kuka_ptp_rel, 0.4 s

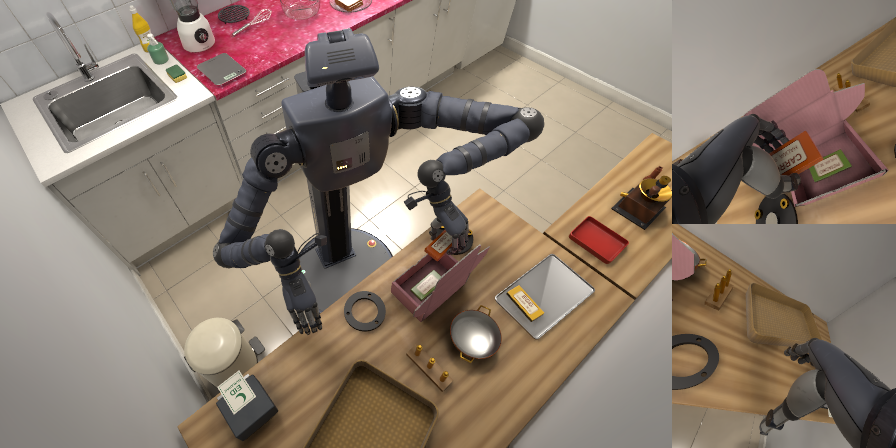R joints 20 42 -4 133 39 -105 30, 455 -285 185, 0 0 -100, 100 0 0, 96, tips 15 -12 123, 21 106 124, 4 106 125, -13 107 122, -28 104 102. L joints 99 45 -96 135 58 -93 110, 449 137 217, 3 -9 -100, -95 -32 0, 46, tips 15 -15 124, 22 -76 125, 4 -76 125, -12 -76 122, -27 -73 109. Torso joints 753. Base. Camera 903 -345 1220, -53 19 -82, 40 91 -5

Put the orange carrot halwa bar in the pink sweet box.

R: PTP_REL {A1 0.00, A2 0.00, A3 0.00, A4 0.18, A5 -0.01, A6 -0.11, A7 0.09}
L: PTP_REL {A1 -9.78, A2 -6.41, A3 -5.45, A4 -4.70, A5 -13.03, A6 3.38, A7 3.29}
L: GRIP(31.3)
